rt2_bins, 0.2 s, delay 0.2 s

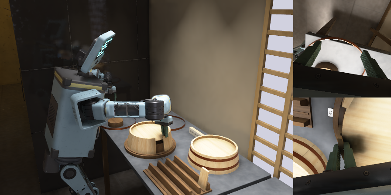R 474 -255 119, 5 -16 -99, -35 92 -17, 10. L 371 500 131, 0 -2 -100, 100 2 0, 88. Base. Camera -301 -1572 884, 42 85 -32, 89 -45 -1

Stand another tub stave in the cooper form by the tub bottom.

0 128 128 128 128 127 128 207 128 128 128 128 128 128 51 128 128 128
